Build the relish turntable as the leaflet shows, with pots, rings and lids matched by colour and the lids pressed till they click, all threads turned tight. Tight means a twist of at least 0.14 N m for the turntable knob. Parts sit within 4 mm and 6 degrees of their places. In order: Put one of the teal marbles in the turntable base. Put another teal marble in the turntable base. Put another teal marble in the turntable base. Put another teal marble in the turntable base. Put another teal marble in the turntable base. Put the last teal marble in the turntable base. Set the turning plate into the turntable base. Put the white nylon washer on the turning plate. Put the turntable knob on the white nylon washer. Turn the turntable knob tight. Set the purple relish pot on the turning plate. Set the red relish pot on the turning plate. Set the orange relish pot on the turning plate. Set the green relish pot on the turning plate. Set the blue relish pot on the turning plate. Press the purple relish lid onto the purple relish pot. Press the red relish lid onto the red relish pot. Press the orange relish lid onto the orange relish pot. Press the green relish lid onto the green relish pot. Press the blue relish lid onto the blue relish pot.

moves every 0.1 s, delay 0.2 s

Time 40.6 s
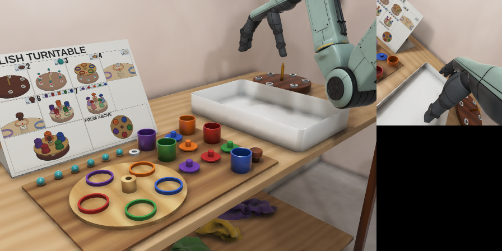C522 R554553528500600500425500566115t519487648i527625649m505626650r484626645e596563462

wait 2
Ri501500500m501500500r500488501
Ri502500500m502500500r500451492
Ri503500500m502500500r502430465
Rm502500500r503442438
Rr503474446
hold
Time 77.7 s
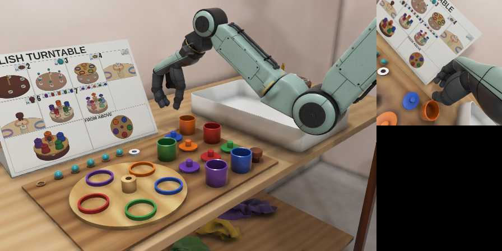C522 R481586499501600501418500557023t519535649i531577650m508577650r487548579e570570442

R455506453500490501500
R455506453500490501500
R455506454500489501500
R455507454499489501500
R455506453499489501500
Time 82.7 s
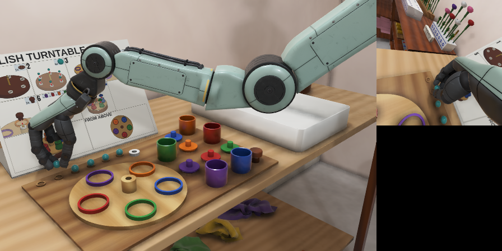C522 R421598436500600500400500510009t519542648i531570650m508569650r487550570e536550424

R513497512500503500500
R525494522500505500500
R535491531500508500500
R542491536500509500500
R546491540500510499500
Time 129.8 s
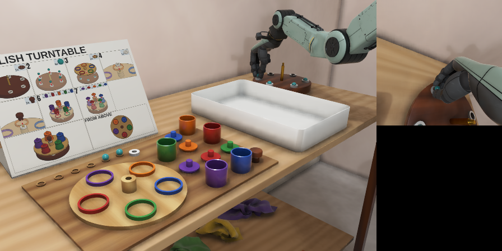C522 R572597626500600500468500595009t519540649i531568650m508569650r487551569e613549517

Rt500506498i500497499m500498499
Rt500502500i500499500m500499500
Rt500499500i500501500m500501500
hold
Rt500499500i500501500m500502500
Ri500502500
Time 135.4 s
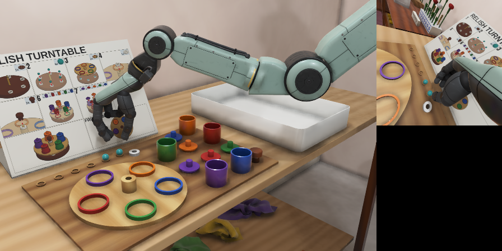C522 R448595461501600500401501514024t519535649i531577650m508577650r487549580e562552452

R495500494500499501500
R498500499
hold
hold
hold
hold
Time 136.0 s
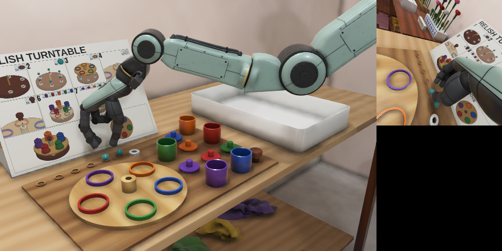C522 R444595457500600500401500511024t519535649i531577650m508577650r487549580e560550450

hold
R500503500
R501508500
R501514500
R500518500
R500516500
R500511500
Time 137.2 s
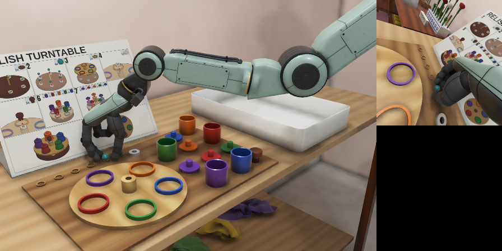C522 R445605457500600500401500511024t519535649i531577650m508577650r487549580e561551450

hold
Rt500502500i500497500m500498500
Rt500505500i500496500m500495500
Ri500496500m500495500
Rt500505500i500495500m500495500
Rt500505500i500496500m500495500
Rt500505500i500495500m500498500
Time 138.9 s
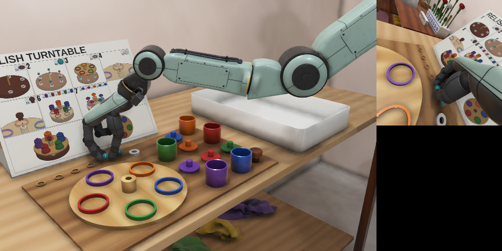C522 R445604457500600500401500511009t519542648i531570650m508570650r487549574e561551450

R500491500r500501497
R500496500
hold
hold
R505498506500501500500
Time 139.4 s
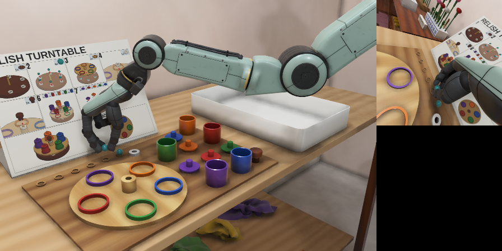C522 R445598457500600500401500511009t519542648i531570650m508570650r487550570e560550450

R511496515500503500500
R521494527500505501500
R530492538500507501500
R536491546500509500500
R539489549500510499500
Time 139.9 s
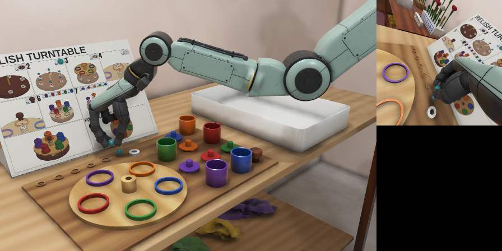C522 R451596466499600500401499517009t519542648i531570650m508570650r487550570e568557454

R540489550500511499500
R540489551500511499500
R540489551500510499500
R540489551500510500500
R540490551500510500500t499506498i499496498r500501499
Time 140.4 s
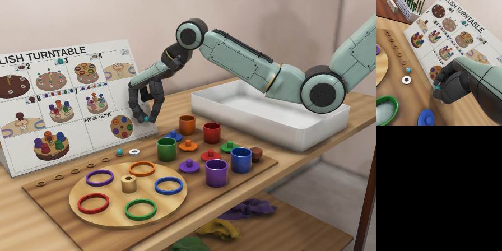C522 R473590494499600500407499536009t519542648i531570650m508570650r487550570e580566463

R540490551500510499500
R540491551500511499500
R540493552501511499500
R541496552501510499500
R541498552501510499500
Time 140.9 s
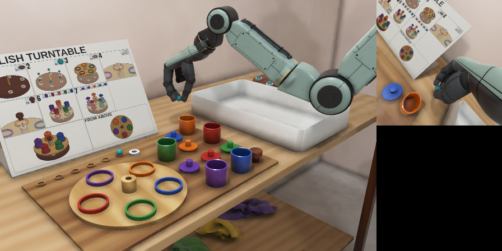C522 R495585522498600500416498554009t518541648i531570649m508570650r487551569e590569472

R541499551500511500500
R540500551500511500500
R540500551501511499500
R540500551501510499500
R540500551501510500500
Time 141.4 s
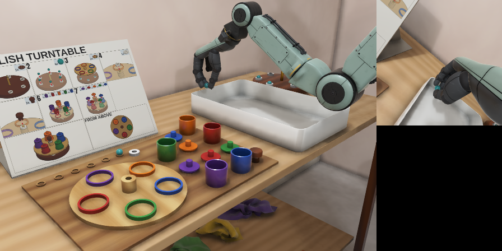C522 R517584551498600501428498570009t518541648i531570649m508570650r487551569e598569482

R541500551501511500500
R540501551501511500500
R540502551501511500500
R540504550501510500500
R540504551502510500500
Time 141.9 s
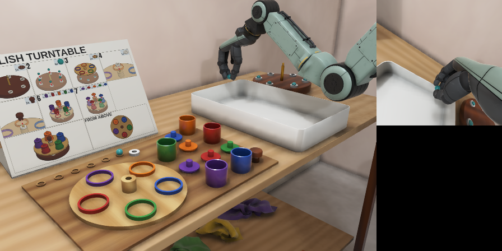C522 R540584579498600501444498583009t518541648i531570649m508570650r487551569e605566493

R540504551502511499500t502506499
R540504551501511500500
R540505551501511500500
R540505551501511500500
R540504550502510500500
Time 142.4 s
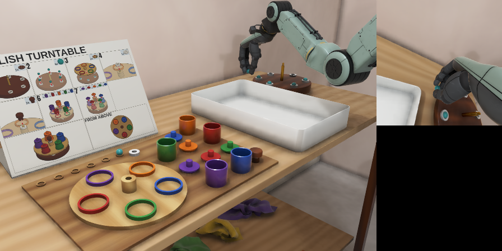C522 R562587608498600502462497592009t519541649i531570649m508569650r487551569e611558507

R539504550502510500500t500506498m500498499
R536504546502510500500
R532503541502509499500
R523502530502506499500
R513500518502504500500
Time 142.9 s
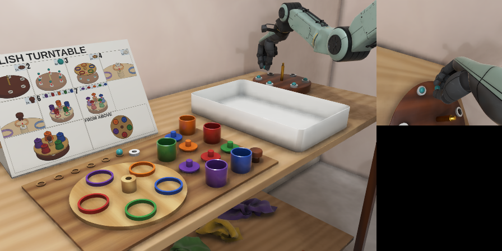C522 R582589633499600503478497598009t519541648i531570649m508570650r487551569e616546521

R505500508
R501500503
hold
hold
hold
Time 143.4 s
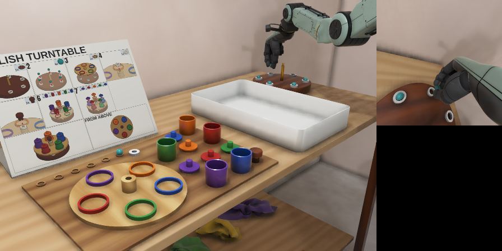C522 R589590642499600504485496599009t519541648i531570649m508570650r487551569e618538527

hold
hold
hold
R499503501
R499507501
R499511500
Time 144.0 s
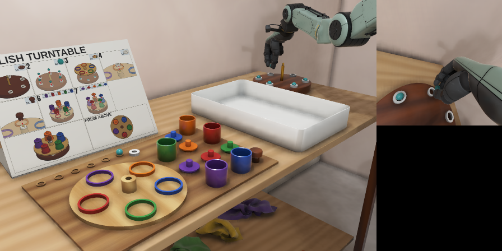C522 R589591643499600505485495599009t519541648i531570649m508570650r487551569e617538527

R500514499
R500512499
R500508500
hold
hold
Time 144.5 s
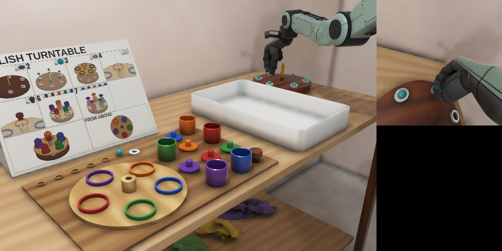C522 R589597643499600505485495599009t519541648i531570649m508569649r487551569e617538527

Rt500505499i499498500m500499500
Rt500502500i500499500
Rt500499500i500500499m500501500
Ri500501500
Rt500499500i500501500m500501500
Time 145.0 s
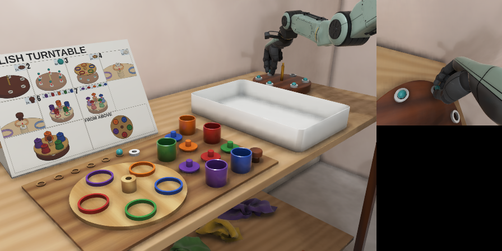C522 R589597643499600505485495599011t518540649i531570650m508570650r487551569e617538527

Ri500502500m500502500
Rt500498500i500502500m500504500
Ri500502500m500504500
hold
Rr500500501
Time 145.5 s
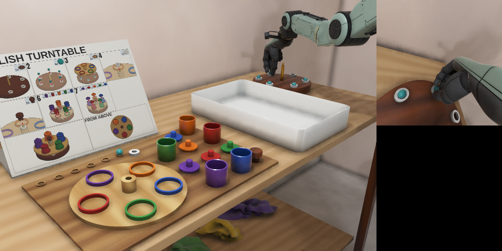C522 R589597643499600505485495599015t518538649i531573649m508573649r487551569e617538527

Ri500501500r500498505
Rt501499500r500498507
Ri500501500m500501500r500498507
Rr500499505
Rr500500504
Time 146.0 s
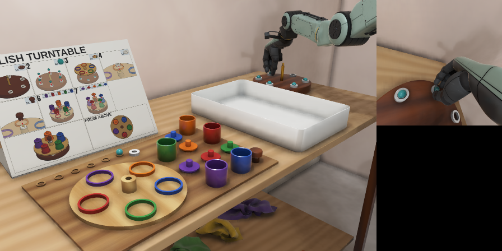C522 R589597643499600505485495599018t519537649i531574649m508575649r487549576e617538527

R500499500i500501500
R500492499
R498485498t500498500i500503500m501502500
R490483488
R482485477499498500500
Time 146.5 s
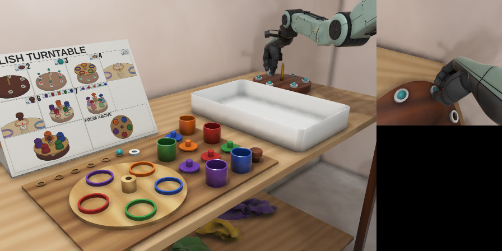C522 R588594642499600505485495599020t519536649i531576649m508576649r487549580e617539527

R475489468499497500500
R469492460499497500500
R464495454499496500500
R462496451499495499500
R460496450499495499500
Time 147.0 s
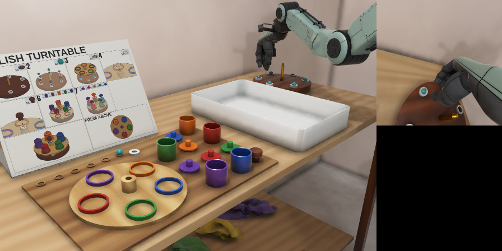C522 R574587624499600505480495598023t519535649i531577650m509577649r487549580e612553513

R459496449498496500500
R460496449498496500500
R460495449498495500500
R460496449498495500500
R460497449499495499500
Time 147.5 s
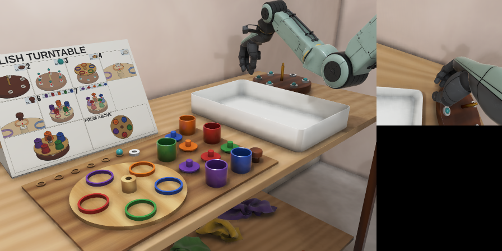C522 R555585598499600504473496596023t519535649i531578650m509577649r487549580e607562500

R460497449499495499500
R460498449498496500500
R460499449498496500500
R460500449499495500500
R459500449499495500500
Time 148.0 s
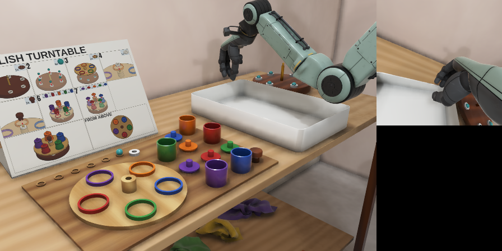C522 R531583567499600503464497593023t519535649i531578650m509577649r487549580e598568484

R460501449499495500500
R460500449499495500500
R461501450499496500500
R461501450499496500500
R461503450499495500500
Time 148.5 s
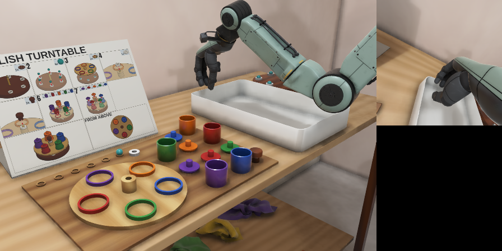C522 R511583541499600502457497590023t519535649i531578650m509577649r487549580e592569474

R461505450499495500500
R461507450499496500500
R461507450499496500500
R461508450499496500500
R461509450499495500500
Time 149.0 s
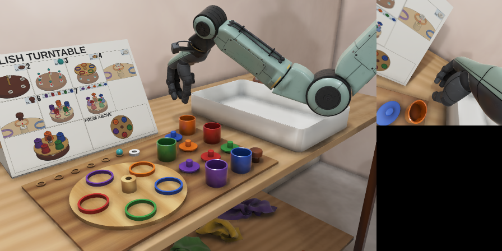C522 R487586510500600501449499586023t519535649i531578650m509577649r487549580e581566462

R461510450499495500500
R461509450500496501500
R461509451500496501500
R463509452499496501500
R465508455499496501500
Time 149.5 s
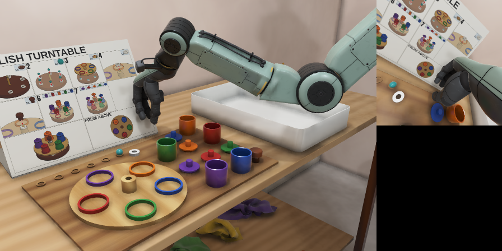C522 R466592482501600501442500582023t519535649i531578650m509577649r487549580e569559451

R471506463499496501500
R481503475
R489502487500499501500
R495501496
hold
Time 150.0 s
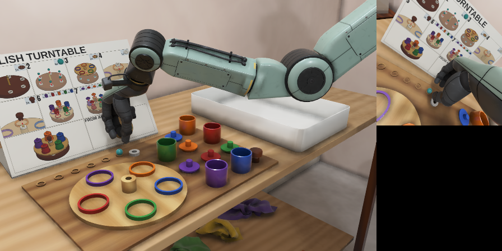C522 R452595464500600500438500578023t519535649i531578650m509577649r487549580e560550443

R500500500
hold
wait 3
R501503500
R501508500
R500514500
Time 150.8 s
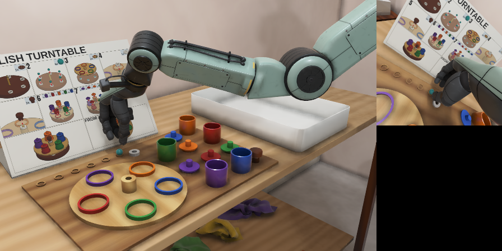C522 R452595464500600500438500578023t519535649i531578650m509577649r487549580e560550443

R500518500
R500516500
R501511500
R500507500
R500506500
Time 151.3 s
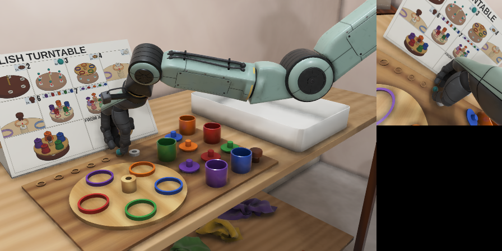C522 R452603464500600500438500578023t519535649i531578650m509577649r487549580e560551443

R500503500
hold
hold
Rt501504500i500498500m500497500
R500501500t501505500i500496500m500496500
Rt501506500m500496500
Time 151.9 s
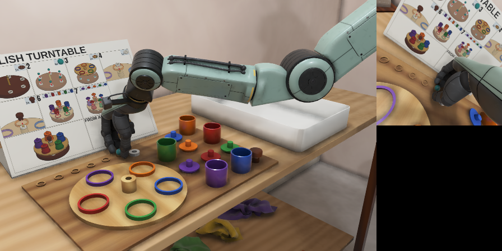C522 R452605464500600500438500578023t519535649i531577650m509577649r487549580e561551443

Rt500505500i500496500m500496500
Rt500505500i500496501m500496501
Rt500506499i500496500m500496500
Rt500506500i500495500m500501500
Rt500504499i499498499m499498499
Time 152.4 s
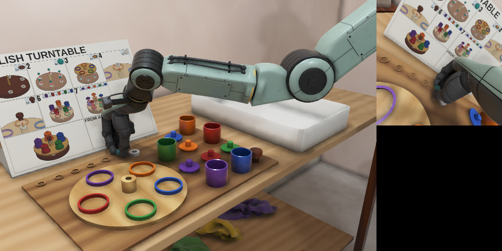C522 R452605464500600500438500578011t519541649i531571650m509571650r487549580e560551443

Rt501507498i499497499m499496499r500500497
Rm499495498r500500496
R500500500t501508498i499496499m500495499
R500497500m500495498r500500497
R500492500t501506498r500500497
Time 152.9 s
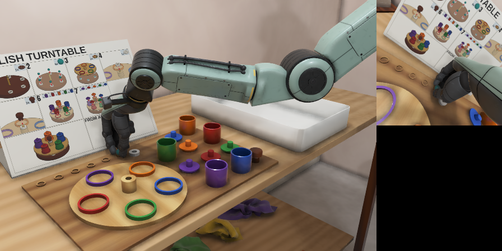C522 R452605464500600500438500578009t519542649i531571650m508571650r487549576e561551443

R500486500m500496498r500500497
R500485500i500496499r500501497
R500488500t500507498m500497499
R500493500
hold
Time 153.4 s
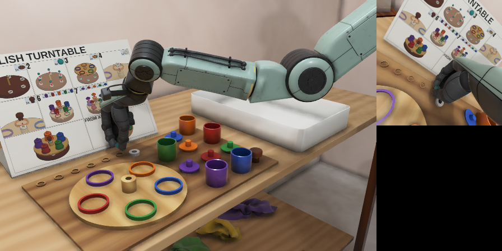C522 R452599464500600500438500578009t520542649i531570650m508570650r487549572e560551443

hold
hold
R505498506
R512496513500501500500r500501499
R523493524500502500500
R532490534500503500500t501508498r500501499
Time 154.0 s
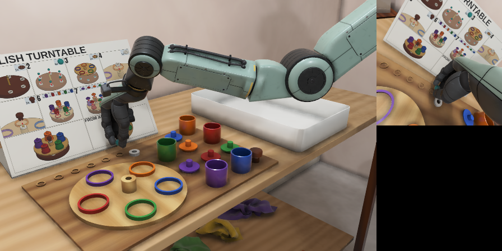C522 R454598466500600500438500579009t519542649i531570650m508570650r487550571e562553444

R538489541500503499500r500500499
R542488544500504499500
R543487545500504499500m500496498
R543487546500504499500
R543486547500504499500
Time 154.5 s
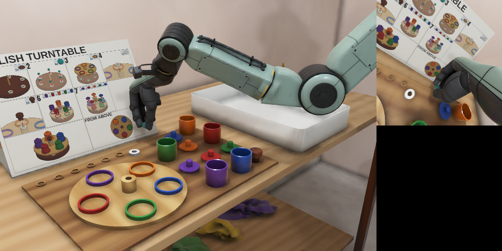C522 R473592486499600500443500582009t519542649i531570650m508570650r487551570e576564453

R543487546500504499500
R543487546500505499500
R543487546500505499500
R543486546500504499500
R543486546500504499500
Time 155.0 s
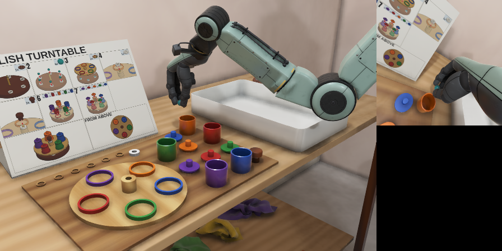C522 R496584512499600500450500586009t519542649i531570650m508570650r487551570e587570463

R543486546500504499500
R542487546500504499500
R542488546501504499500
R543489546501504499500
R543491545500504500500
